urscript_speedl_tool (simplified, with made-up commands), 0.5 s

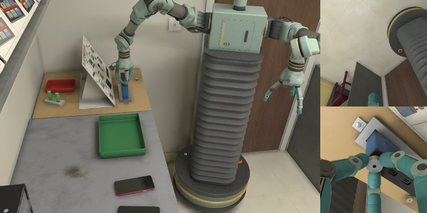R -163 813 1490, 0 100 1, -33 -1 94, 16, tips 0 -15 146, 15 9 146, -13 9 146. L 550 671 1106, 0 100 0, -99 0 15, 142, tips 0 82 147, 71 -41 147, -71 -41 147. Base. Camera 929, 2 54 84, 100 -3 0

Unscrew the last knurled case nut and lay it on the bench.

right: speedl(in_tool([0.001, 0.000, 0.000, 0.00, 0.01, -0.63]), a=5)
right: rq_move(253)
right: set_thumb([0.000, 0.000, 0.000])
right: set_index([0.003, 0.001, 0.003])
right: set_middle([0.000, 0.000, 0.000])
left: speedl(in_tool([-0.002, 0.001, -0.001, 0.00, 0.00, 0.00]), a=5)
left: rq_move(0)
left: set_thumb([0.000, 0.000, 0.000])
left: set_index([0.000, 0.000, 0.000])
left: set_middle([0.000, 0.000, 0.000])
set_base([0.000, 0.000, 0.000])
